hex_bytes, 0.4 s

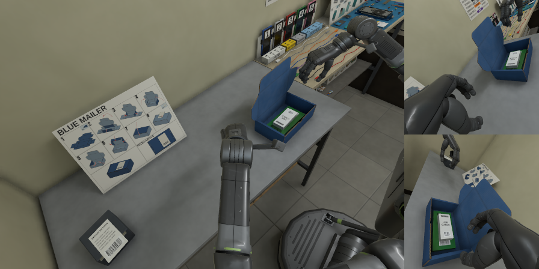R 354 595 730, -21 98 -6, -97 -22 -14, 46, tips 15 16 124, 24 77 125, 6 77 125, -10 40 66, -21 39 59. L 44 595 436, 7 97 22, 2 22 -98, 44, tips 15 -17 124, 24 -76 125, 6 -77 126, -10 -40 66, -21 -39 60. Base. Camera 1575, -11 76 64, 99 14 0

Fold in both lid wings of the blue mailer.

76981277F74D83147B87C8017D580780081B80680081F80680080D80D7FE8008168B15D57FF88E859B8E896800800800800800800800800800800800800800800800800800800
